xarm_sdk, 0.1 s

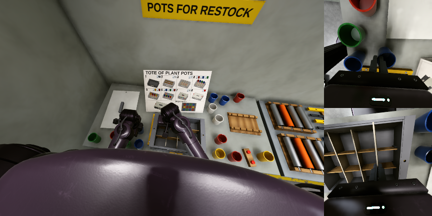R 364 8 97, 0 0 -100, 1 100 0, 2. L 331 191 65, 0 0 -100, 100 0 0, 5. Base. Camera 120 10 753, 50 7 -86, 13 -99 0
right.set_servo_cartesian([364.3, 7.6, 96.6, 179.7, 0.0, 179.5])
right.set_gripper_position(13)
left.set_servo_cartesian([331.4, 190.6, 65.4, 179.9, 0.1, 89.9])
left.set_gripper_position(41)
base.move(0.0, 0.0, 0.0)

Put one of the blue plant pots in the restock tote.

right.set_servo_cartesian([365.1, 8.1, 75.1, 179.7, -0.2, 179.5])
right.set_gripper_position(0)
left.set_servo_cartesian([331.4, 190.9, 63.8, 180.3, 0.0, 90.0])
left.set_gripper_position(2)
